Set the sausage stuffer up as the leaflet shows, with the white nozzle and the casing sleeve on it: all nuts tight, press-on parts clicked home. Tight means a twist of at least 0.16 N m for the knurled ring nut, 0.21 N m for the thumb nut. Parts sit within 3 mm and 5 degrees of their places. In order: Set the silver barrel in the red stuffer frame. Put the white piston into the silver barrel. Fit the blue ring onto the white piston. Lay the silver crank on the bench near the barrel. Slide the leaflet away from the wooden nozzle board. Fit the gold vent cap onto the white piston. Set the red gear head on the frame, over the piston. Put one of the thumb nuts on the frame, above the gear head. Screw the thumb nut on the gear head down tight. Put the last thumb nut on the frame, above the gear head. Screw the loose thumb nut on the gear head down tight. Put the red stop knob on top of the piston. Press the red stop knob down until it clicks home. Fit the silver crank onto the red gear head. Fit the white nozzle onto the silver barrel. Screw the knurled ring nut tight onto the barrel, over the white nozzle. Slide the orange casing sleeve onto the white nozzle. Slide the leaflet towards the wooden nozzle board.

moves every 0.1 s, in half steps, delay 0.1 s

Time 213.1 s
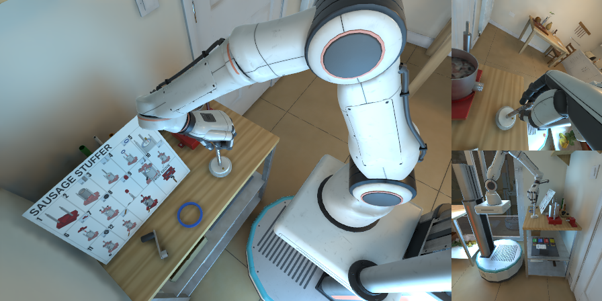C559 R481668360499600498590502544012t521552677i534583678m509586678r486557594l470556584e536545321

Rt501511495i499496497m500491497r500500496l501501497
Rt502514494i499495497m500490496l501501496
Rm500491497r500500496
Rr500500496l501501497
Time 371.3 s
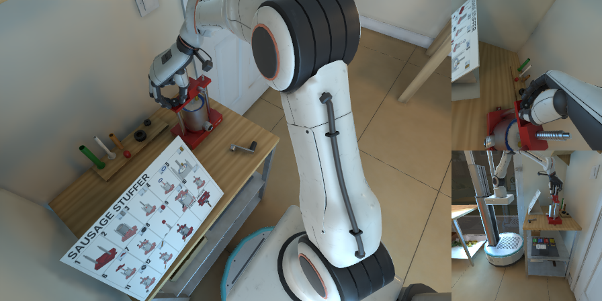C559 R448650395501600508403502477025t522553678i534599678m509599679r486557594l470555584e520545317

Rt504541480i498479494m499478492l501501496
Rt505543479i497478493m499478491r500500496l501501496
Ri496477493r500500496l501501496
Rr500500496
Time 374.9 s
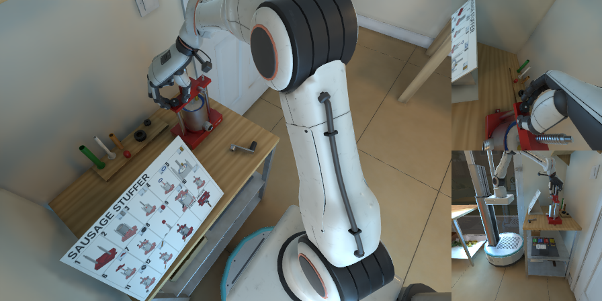C559 R447650395499600507403500477040t521536677i534597679m509596678r486557594l469555585e520545318

hold
Rm500500499
Rt500504500i500493499m500494499
Rt500505500
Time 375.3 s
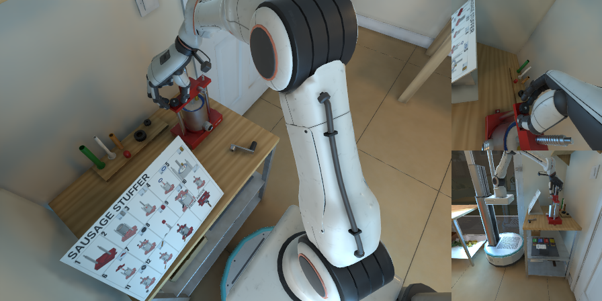C559 R446650394499600507403500477038t521537677i534597679m509596678r486557594l470555585e520545317

Rt500505500i500494500
Rt500504500i500496500m500499500
Rt500504500i500495500m500501500
Rt500504500i500499500
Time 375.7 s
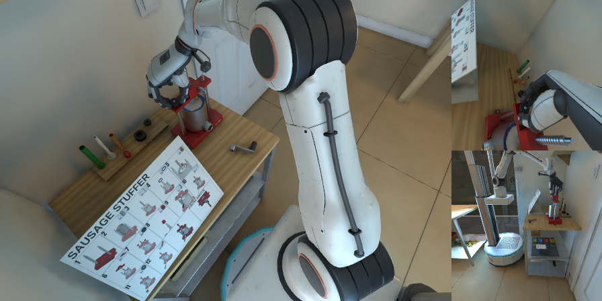C559 R446650394499600507403500477027t521542677i534589678m509591678r486557594l470555585e520545317

Rt501512497i499493498m500494498r500500498l500500499
Rt503527490i497486495m499486495r500500496l500500496
Rt505541483i496478492m499480492r500500496l501501496
Rt504537484i497480492m499482492r500500496l501501496
Rt503531488i497482494m500485494r500500496l501501496
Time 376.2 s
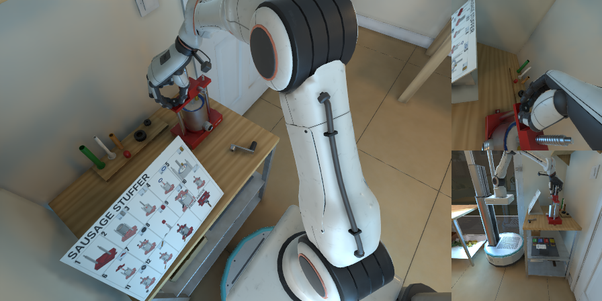C559 R446650394499600507403500477021t522546676i533588678m508589677r486557590l470556581e520545318

Rt502528490i497484495m500487495r500500496
Rr500501496l500501497
R501498498r500501496l500501497
hold
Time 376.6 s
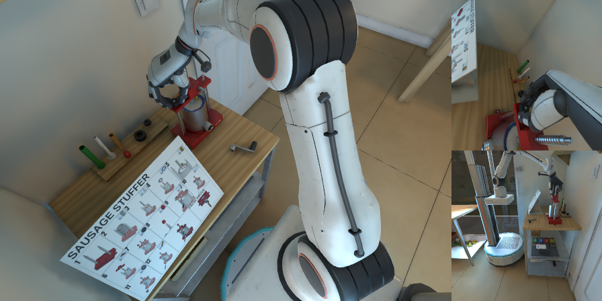C559 R446650394499600507403500477021t522546676i534588678m509589677r486557585l470557576e520545318

Rr500501496l500501497
hold
R501498498502504501500
R501500498502514501500r499502499l500501499
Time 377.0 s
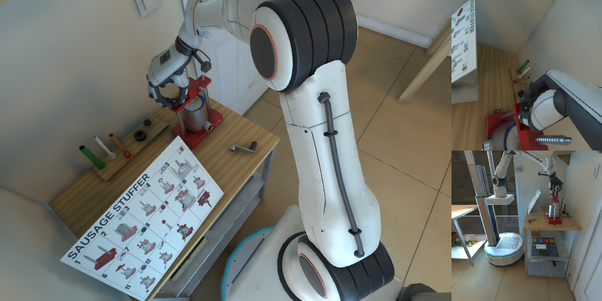C559 R446650394499600507403500477021t522546676i533587678m509589677r486558581l469558573e520545318

R499500497500522500500
R499500497500524500500t504530489i498484494m499486494r499502499
R500500500502524501500
R500500500503524499500t507535487i497483494m499484493r500501499
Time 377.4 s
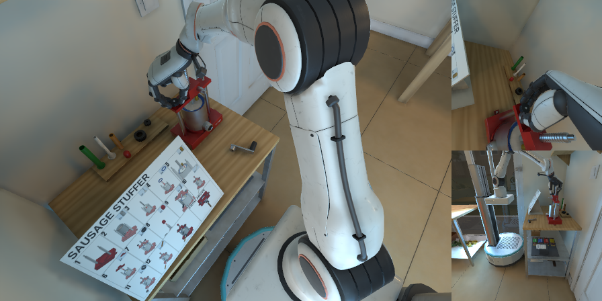C559 R446650394499600507400499493021t518545676i534586677m509589677r486560580l469560572e521543314

R500500500501524498500t509539484i496482493m499482492
R500500500500526500500t510541483i496481493m499480492
R500498500502526501500t512541483i496482493
R500498500503524499500m499480491
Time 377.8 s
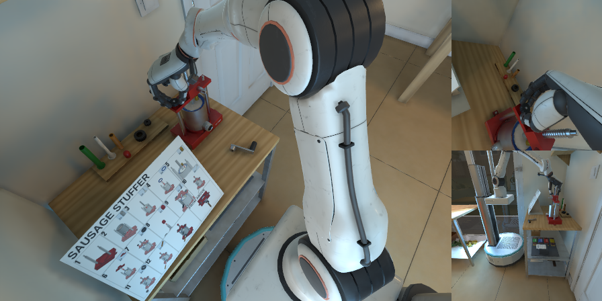C559 R446650394500600506401500511020t515546676i535584677m509590677r486561579l469559572e522540310

R500498500503522499500
R500498500502516501500
R500498500500512500500t514541483
R499498502501510498500
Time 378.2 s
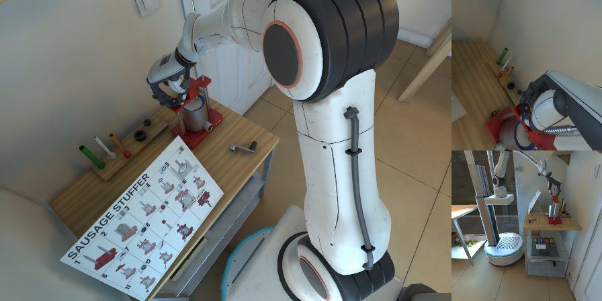C559 R446650394501600507403499524020t515546676i535584677m508590677r486561579l469559572e523538307

R500498500503510499500t515541483
R502498501502510501500
R501498503500510500500t516541482
R501498498500500500500
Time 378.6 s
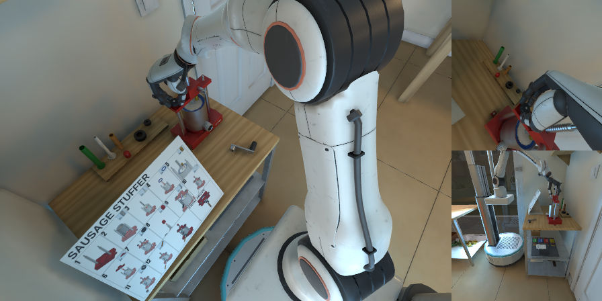C559 R446650394501600507404499529020t515546676i535584677m508590677r486561579l469559572e523537306

Rt517541482
hold
Rt518541483i495482493m499479491
hold
Rt516536486i496484494m499482492
R502498501500500500500t507516496i499493498m500492497
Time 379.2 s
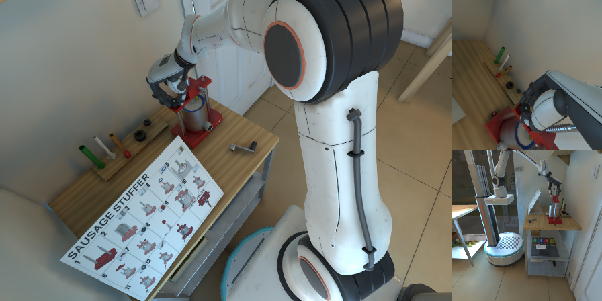C559 R446650394501600507404499528020t516546676i533584677m508590677r486561579l469559572e523537306

R502498501500496500500t500500499i501500500m501500500
R503498499500494500500t500499500i501501500m500501500
R503496499500492500500t500499500i500502500m500502500
R502480497t501499500i500502500m500502500
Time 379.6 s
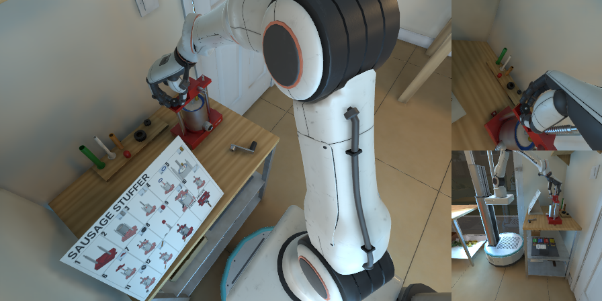C559 R446650394501600507403499524024t515543676i535585677m509591678r486561579l469559572e523537307

R500460496t501496500i500505500m500504500r500500501l500500501
R501448494t503493500i499508500m500507500r500496504l500499502
R501450494t504495500m500504500r500497509l501497507
R499464497m501500500r500499506l501498504
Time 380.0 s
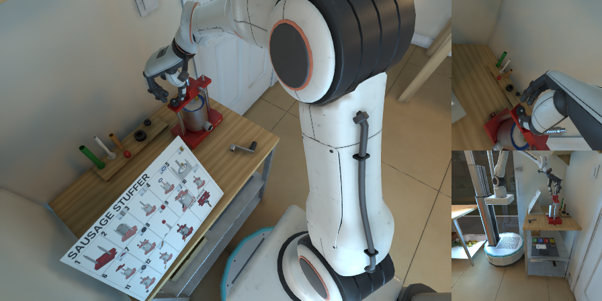C559 R446643393501600507402499522034t517539676i534591677m509596678r486559581l468559573e524536304

Rt503500500i500502500m500498500r500500504l501498507
R501498498m500499500r500500503l501499506
Rt501500501l501499506
Rm500499501r500500505
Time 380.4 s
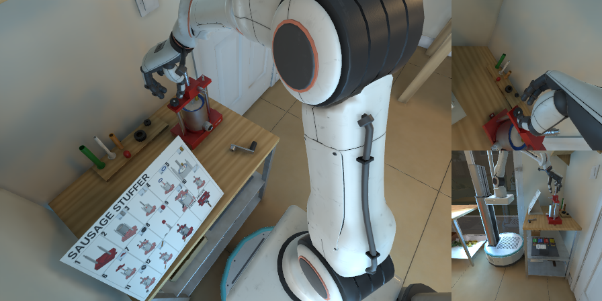C559 R446639393501600507403499522038t521537676i534596677m509596678r486558589l469556582e525535303

R493502508500510500500t501501500m500499500
R481508517497522501500t501511497i499495499m500494498r499500500l500500498
R470512527496534500500t500501500i500501501m500499500r500500501l501500500
R462516533494544499500t500506499i500499500m500497499r500500499l500500499
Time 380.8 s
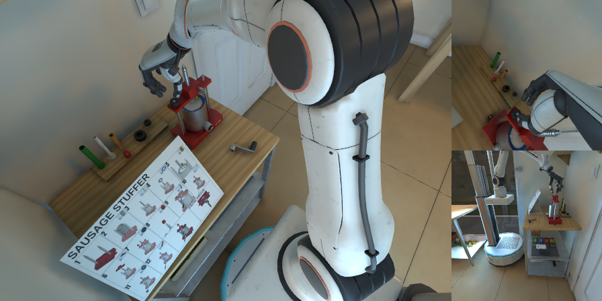C559 R443640396502600505406500533029t522542675i533594677m509592677r486557592l470556584e523536304

R460516537494548499500t500495502i500501501m500503501r500500502l500500501
R461516535496546500500
R462512533497544501500
R462512533497544501500
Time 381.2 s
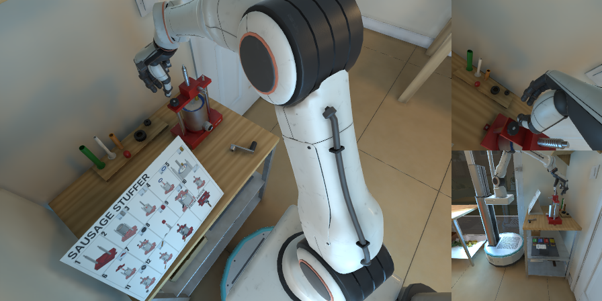C559 R435644403503600498422504563035t521539677i533595678m509595678r486557594l469555585e517540308

R463520532497542501500
R462528526498542499500
R461540519500540500500
R459550511505540503500
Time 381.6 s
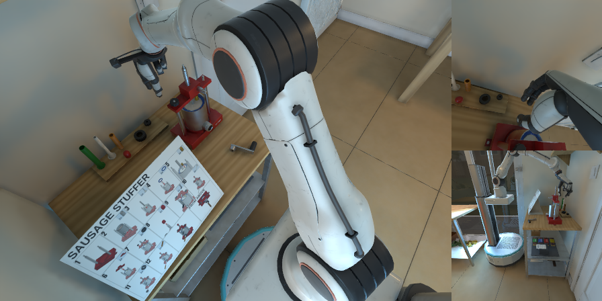C559 R426650409502600492446507584036t522538677i533595678m509595678r486557594l469555585e509547313

R463560504508538502500
R462564501508538502500
R457572503508540502500
R453578501507542504500
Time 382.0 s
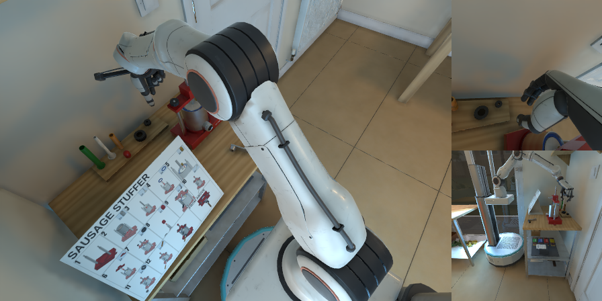C559 R417663411498600495473504596036t522538677i533595678m509595678r486557594l469555585e500554315

R451584501510546503500
R450588503510550503500
R455580502508544502500
R468560500506532501500
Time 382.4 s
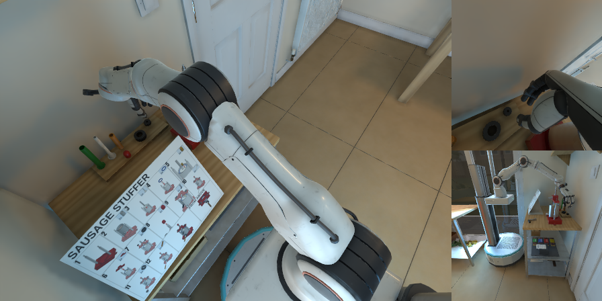C559 R406681412494600501508500600036t522538677i533595678m509595678r486557594l469555585e486571318

R482530499505518503500
R494510499
hold
hold
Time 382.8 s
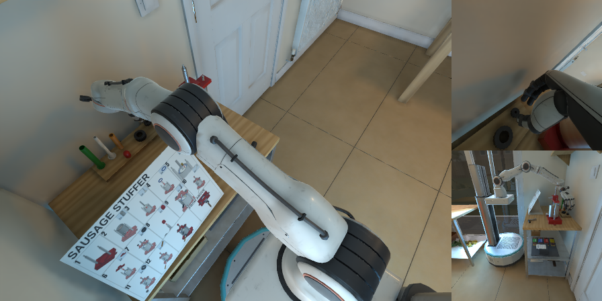C559 R403688412493600504519497598036t522538677i533595678m509595678r486557594l469555585e480582318

R500514500500500500500
R497530501
R497546501498500499500
R496546500
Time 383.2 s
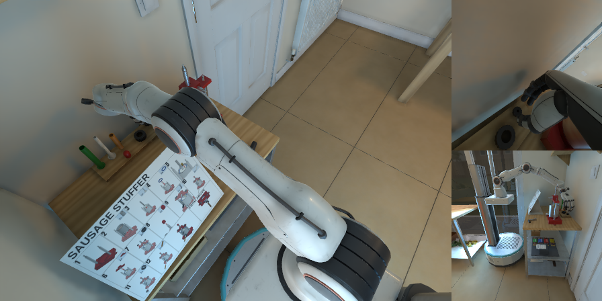C559 R402691413493600504519498598036t522538677i533595678m509595678r486557594l469555585e479585319

R498540499
R500526500
R502512501
hold
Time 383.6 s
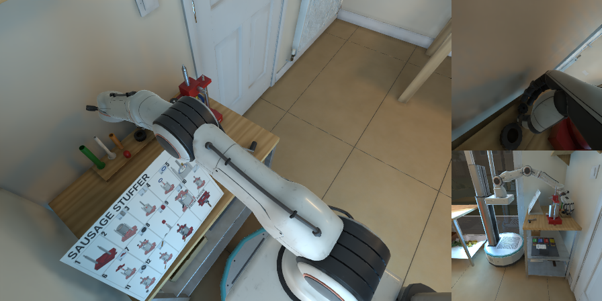C559 R401700413494600503519498598036t522538677i533595678m509595678r486557594l469555585e477591320

hold
hold
R501500498
R501502498
R501504498
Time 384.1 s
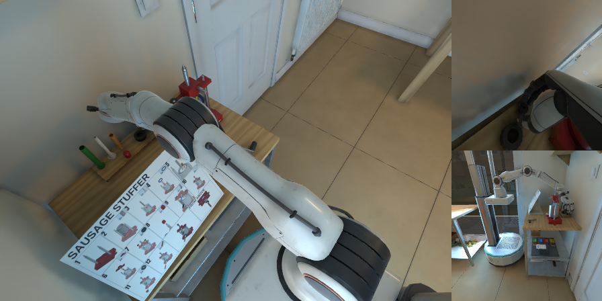C559 R401701413494600503519498598036t522538677i533595678m509595678r486557594l469555585e477592320

R501506498
R501506498501502503500
R502506501
R503498499500500500500
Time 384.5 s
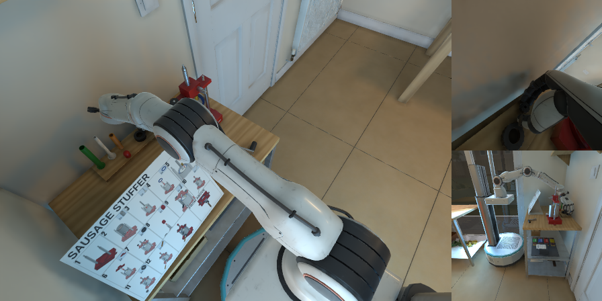C559 R401702413493600503520498598036t521538677i533595678m509595678r486557594l469555585e477593320

hold
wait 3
Rt500500499
Rt500505500i500496500m500497500
R502498501t500506500i500494500m500495500
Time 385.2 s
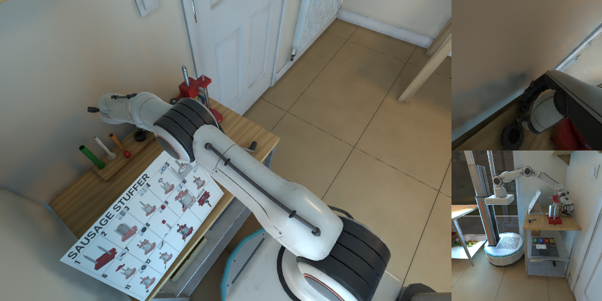C559 R401702413493600503520498598036t521538677i533595678m509595678r486557594l469555585e477593320

R501496503i500494500m500495500
Rt500505500i500494500m500495500
Rt500500499i500499500m500495500
Rt500502499i500498499m500499499
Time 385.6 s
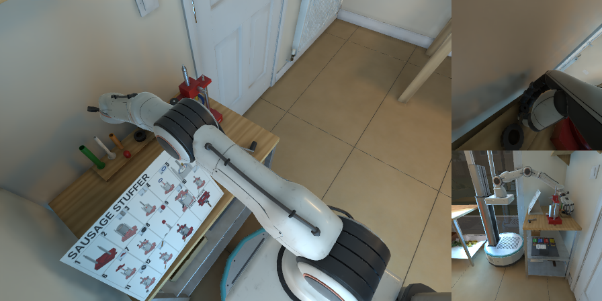C559 R401702413493600503519498598025t522543677i534588679m509589678r486557594l469555585e477593320

Rt501510497i499495498m500497498r500500498l501500498
Rt501518495i499492497m500495497r500500496l501501496
R502496501t501519495i499491497m500493497r500500496
R502488501r500500496l501501496
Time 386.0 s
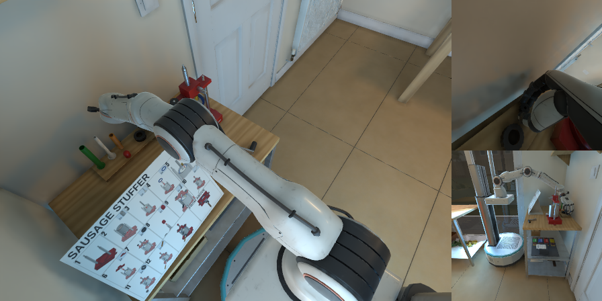C559 R401702413493600503519498598023t522544676i534588678m509589677r486557591l470556582e477593320

R503476499m499492497r500500496l501501497
R501464498i498491497r500501496l501501497
R501460498t502518495r500501496l500501497
R501474498i498490498m500492497r500501496l500501497
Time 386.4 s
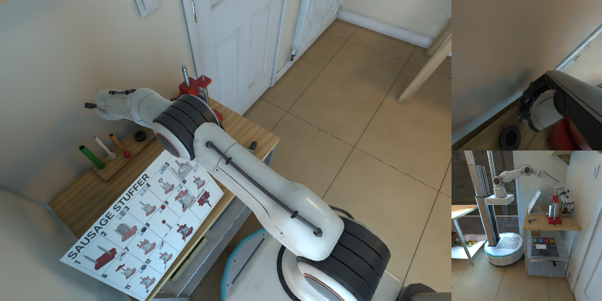C559 R401696413493600504520498598022t522544676i534587678m508588677r486558586l470557578e478590320

R503488499t502519495r500501496l500501497
Ri498489497r500501496l500501497
hold
R504494500t501519494r499502498l500501498
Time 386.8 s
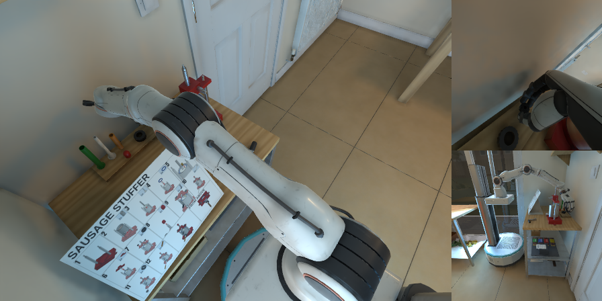C559 R401694413493600503520498598022t522545676i534588679m509588677r486559582l469559574e478588319

R518480506499494502500
R535462511496488502500
R556440519494482503500
R568428523492478502500
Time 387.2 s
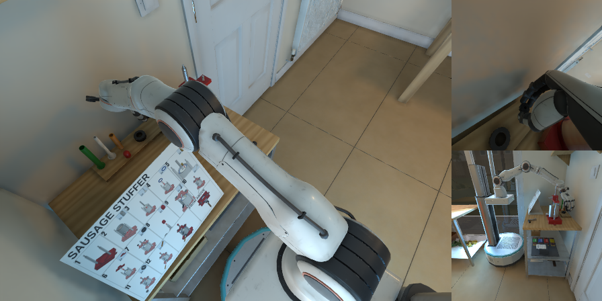C559 R406689415492600501513500599022t521545676i533587678m509588677r486560580l469560572e481582320

R574422527492476502500
R575422525491476504500
R575422525491476504500
R574420527492476502500
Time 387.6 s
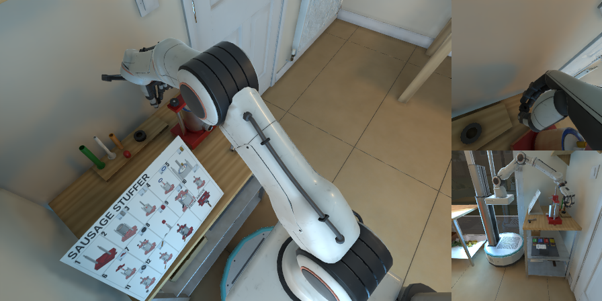C559 R421673420490599494495505600022t521545676i533587678m509588677r486560580l469560572e494565321

R571422525492476502500
R571422525491476504500
R571424525491476504500
R573424526491474504500
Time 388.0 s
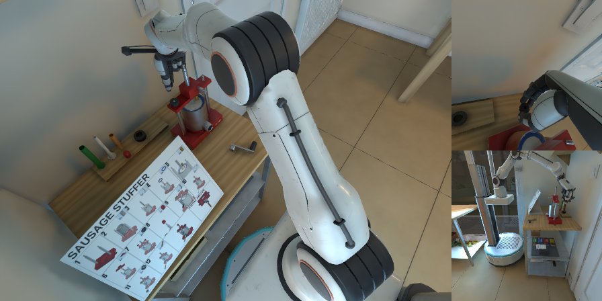C559 R434658425490599488479509597022t521545676i533587678m509588677r486560580l469560572e507555322

R574424524491474504500
R576428521492474502500
R576450505501470503500
R574474488511466504500
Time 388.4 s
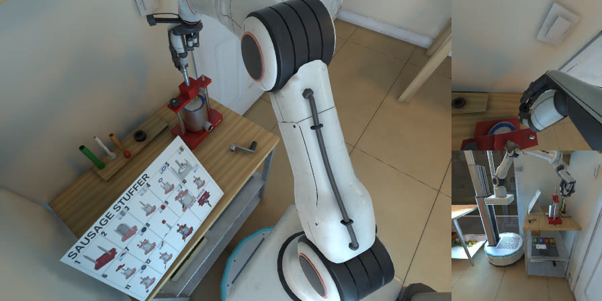C559 R450643430491598482461514591022t521545676i533587678m509588677r486560580l469560572e517551323

R570500471517464503500
R560516465520468502500
R546522469517474503500
R533514480511482502500
